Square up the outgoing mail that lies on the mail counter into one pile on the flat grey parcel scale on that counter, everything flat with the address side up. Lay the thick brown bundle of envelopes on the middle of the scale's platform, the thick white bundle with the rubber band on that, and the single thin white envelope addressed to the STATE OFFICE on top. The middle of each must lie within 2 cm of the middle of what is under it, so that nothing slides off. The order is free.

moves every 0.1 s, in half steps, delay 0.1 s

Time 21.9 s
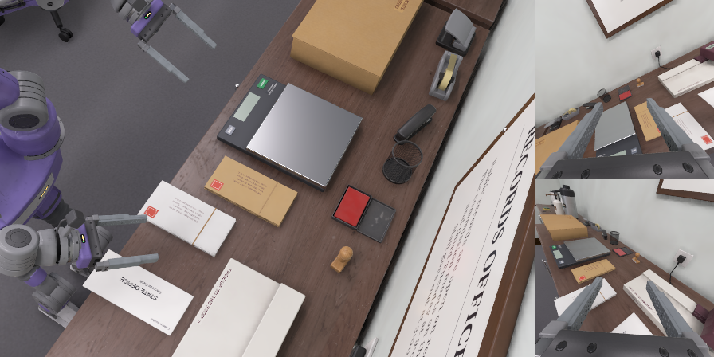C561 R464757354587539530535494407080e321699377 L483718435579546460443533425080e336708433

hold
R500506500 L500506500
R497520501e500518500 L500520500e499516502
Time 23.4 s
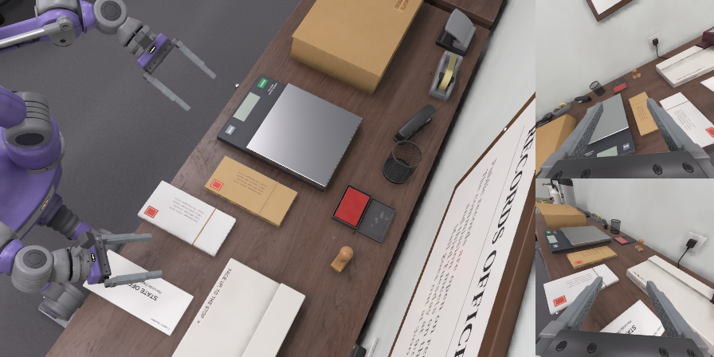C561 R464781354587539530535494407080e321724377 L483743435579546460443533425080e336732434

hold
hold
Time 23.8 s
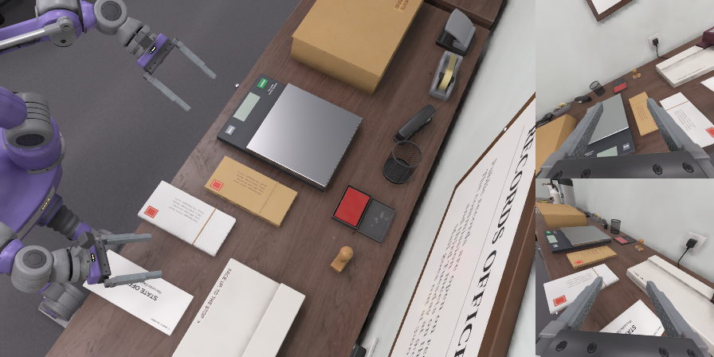C561 R464781354587539530535494407080e321723377 L484743435579546460443533425080e336731434

L529528482514510496500
L544540475520514496500
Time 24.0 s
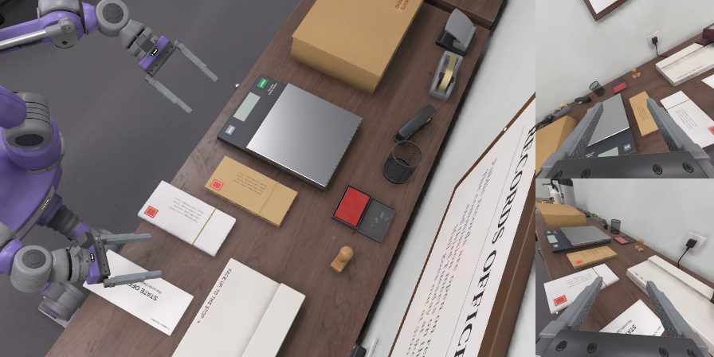C561 R464781354587539530535494407080e321723377 L487746433579546459441537429080e338730436

L554546470523516495491
L560552465525518494500
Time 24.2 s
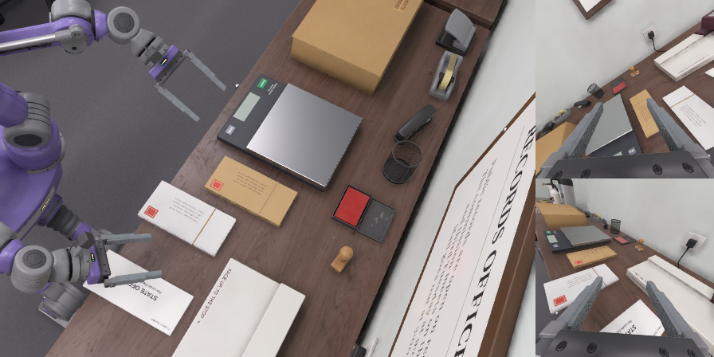C561 R464781354587539530535494407080e321723377 L492751430577549459438544436078e342728440

L565558463527520494500
L570562460529520495500
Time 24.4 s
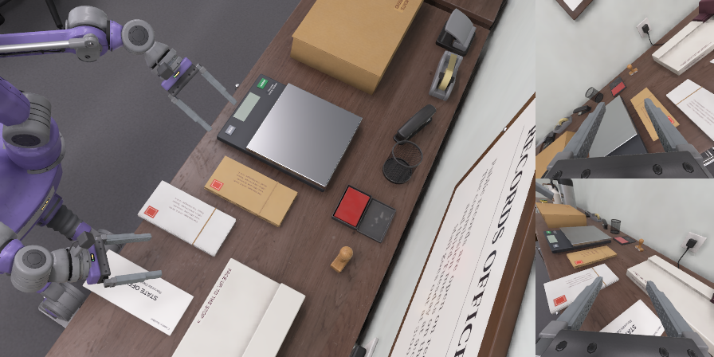C561 R464781354587539530535494407080e321723377 L500757426575551458434552446071e349726443

L574564457530520493500
L576564456530522493500
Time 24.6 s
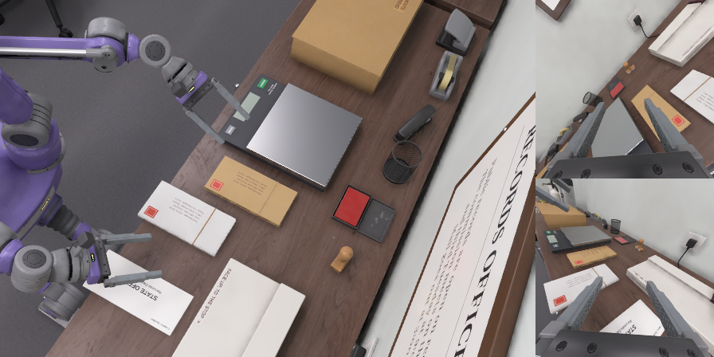C561 R464781354587540530535494407080e321723377 L506762422574553458432557454071e354725445

L575564458532522494500
L575566458532522492500
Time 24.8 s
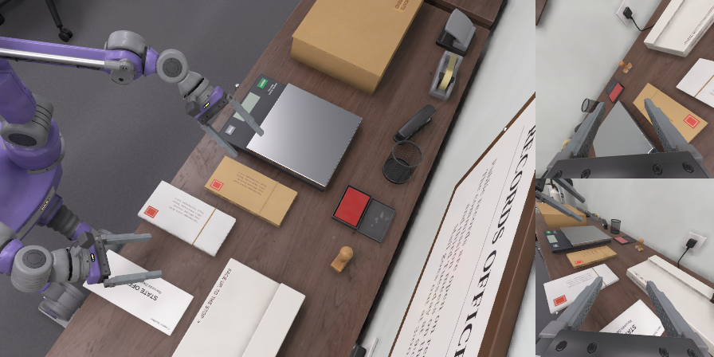C561 R464781354587540530535494407080e321723377 L516771416571557459430565470071e368723447

L576566456530520491500
L575564458530520493500
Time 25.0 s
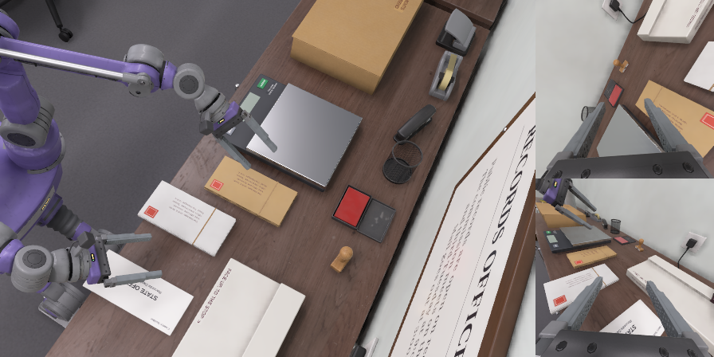C561 R464781354587540530535493407080e321723377 L524778412570559460431570484071e378724446

L573564459530520493500
L570562460528520492500
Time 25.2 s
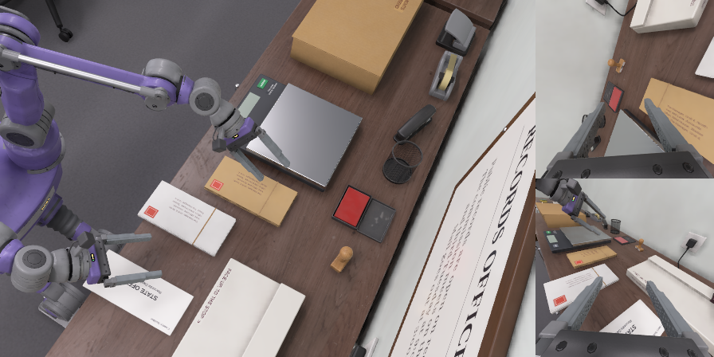C561 R464781354587540530535494407080e321723377 L533785407568562462432573497071e389726445

L568560462528520492500
L563554464526518492500
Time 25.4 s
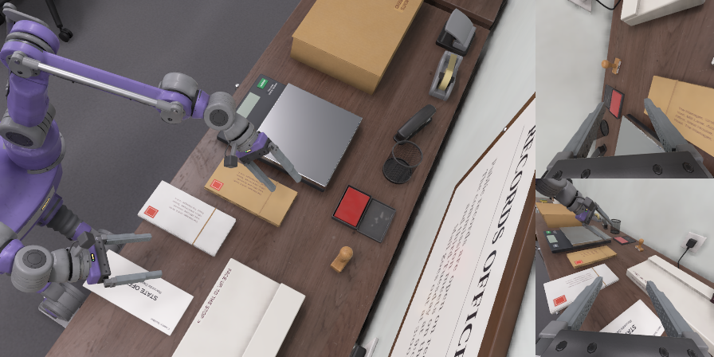C561 R464781354587540530535493407080e321723377 L540792403567564463434575510071e398730443

L557548469523516493500
L547540474521514494500
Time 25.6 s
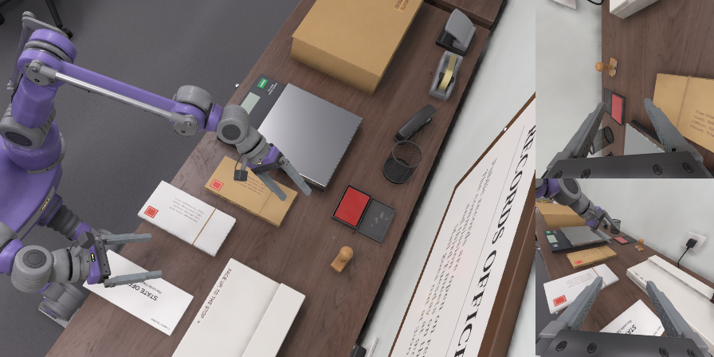C561 R464781354587540530535494407080e321723377 L547797399567565465437575521071e405733441

L536532481516512495500
L519518487509506497500
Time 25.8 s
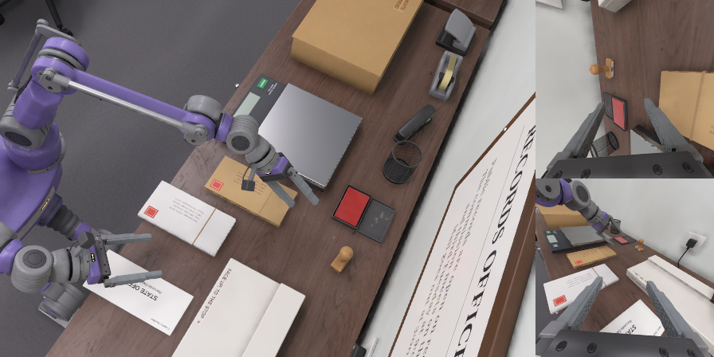C561 R464781354587540530535494407080e321723377 L551801397566567466440575529071e410736440

hold
R500500500 L500498500
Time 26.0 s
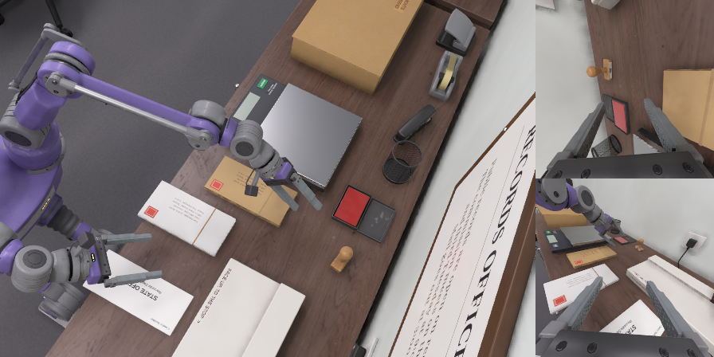C561 R464781354587539530535494407080e321723377 L552802396566567466440574530071e411737440

L499498502500500500500
hold
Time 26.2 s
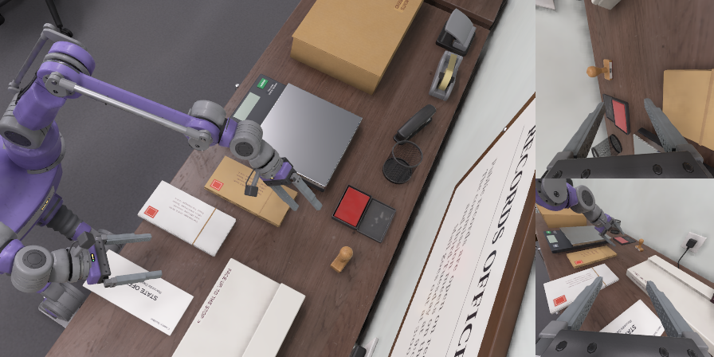C561 R464781354587539530535494407080e321723377 L552801397566567466441574530071e411737440

L502504501
L505522497
L508540496
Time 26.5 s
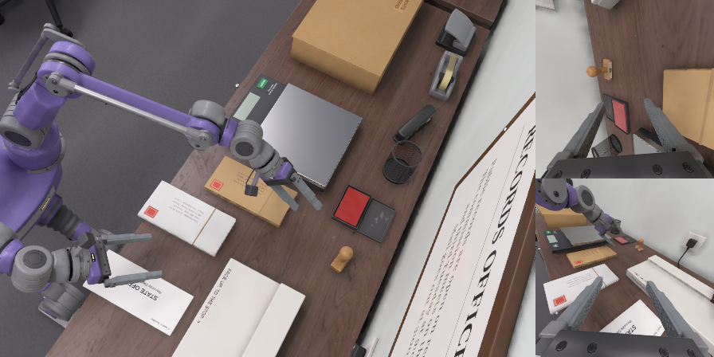C561 R464781354587539530535494407080e321723377 L552802397566567466440574530071e412737439

L503536499
L494522504
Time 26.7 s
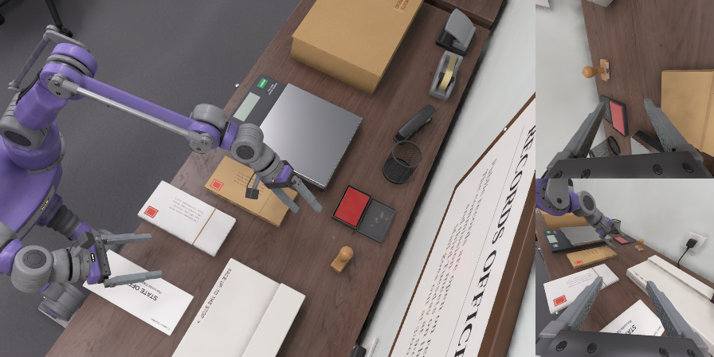C561 R464781354587539530535494407080e321723377 L553807396566567466441575530071e413738439

L480510510
L467502516
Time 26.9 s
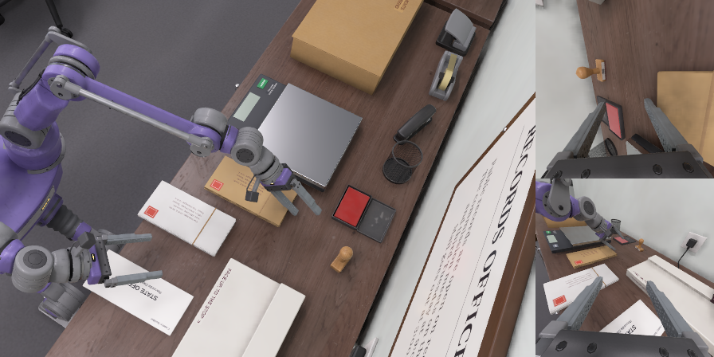C561 R464781354587539530535494407080e321723377 L551809397567567466441575530071e412737439

L454500525
L444500530
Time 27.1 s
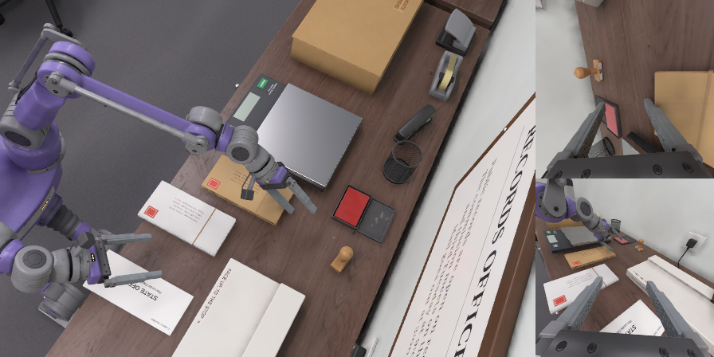C561 R464781354587539530535494407080e321723377 L549809398567567466441575530071e410736440

L437500531
L437502531
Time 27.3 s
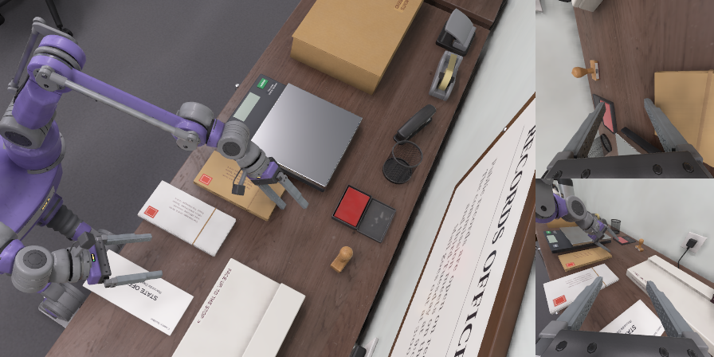C561 R464781354587539530535494407080e321723377 L541809402567567466441575530071e402731442

L437502531
L439502532
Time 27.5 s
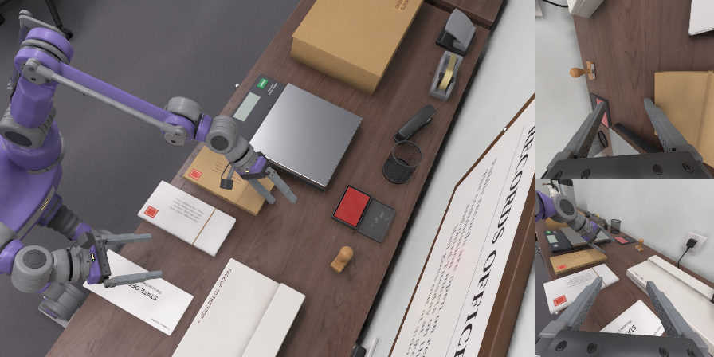C561 R464781354587539530535494407080e321723377 L536809405567566466441575530071e399730443

L451502526
L462498519
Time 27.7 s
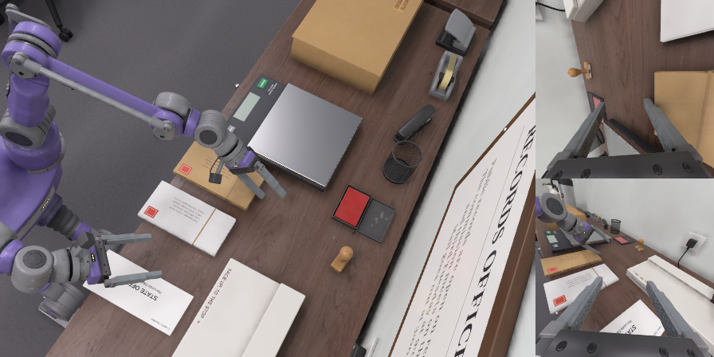C561 R464781354587539530535494407080e321723377 L527809409567567466441575530071e391727445

L471480516
L471462516
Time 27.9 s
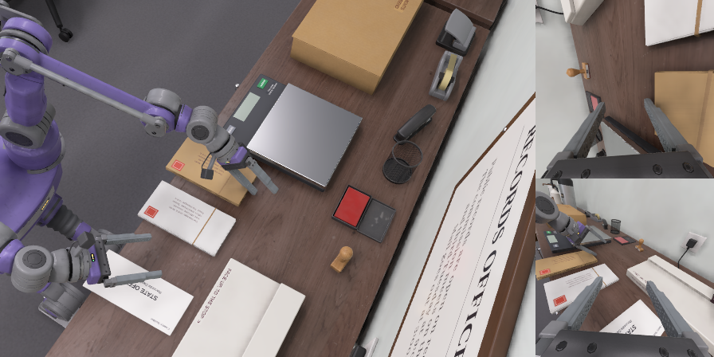C561 R464781354587539530535494407080e321723377 L524808411567567466441575530071e387726445

L457462521
L439470530501498498500
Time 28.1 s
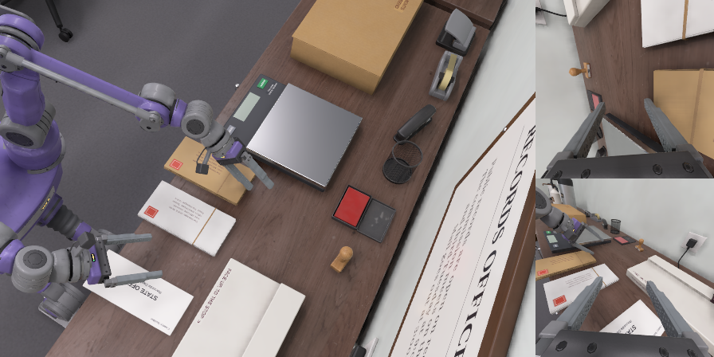C561 R464781354587539530535494407080e321723377 L520804413566567466440574530071e381725446

L426478538503496497500
L418484542504494495491
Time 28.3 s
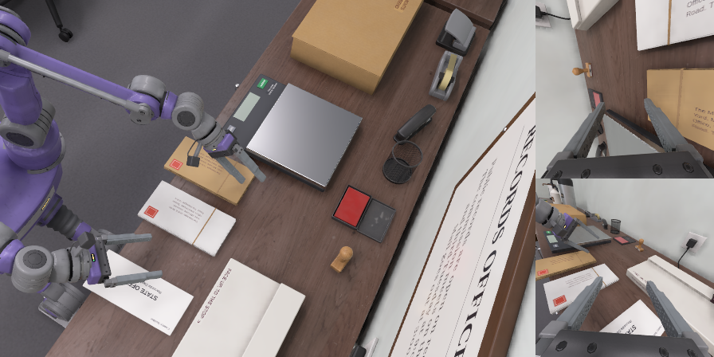C561 R464781354587539530535494407080e321723377 L513801416567566467441575530071e371723447

L411492546502494494500
L406498548502494494500
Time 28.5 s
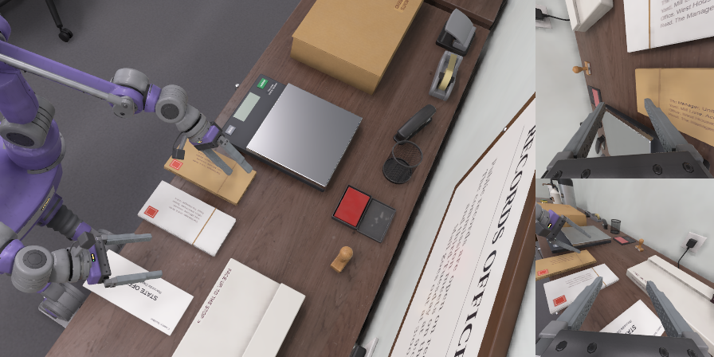C561 R464781354587539530535494407080e321723377 L504799421569565470442576530062e360724448

L404502548504494495500
L406508547504494495500
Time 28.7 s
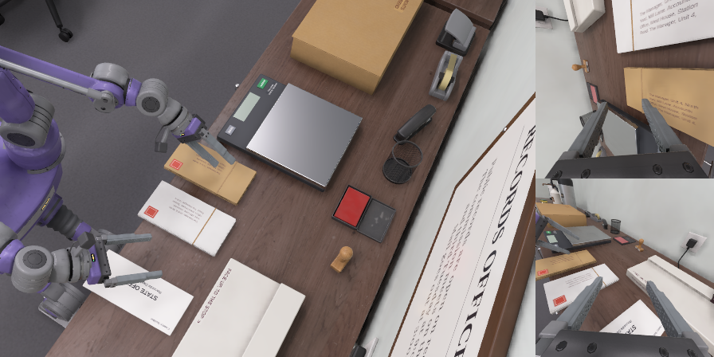C561 R464781354587539530535494407080e321723377 L493799426571564472443577529062e347726448

L411514546504494495500
L414520543504494495500
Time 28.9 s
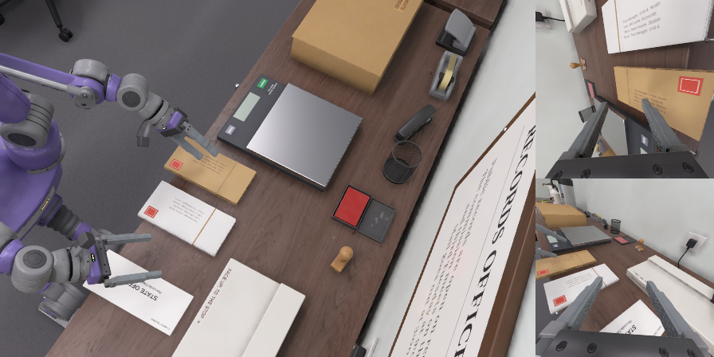C561 R464781354587539530535494407080e321723377 L483800431573563474444577529062e336729447

L424530538504494495500
L437536531501494496500
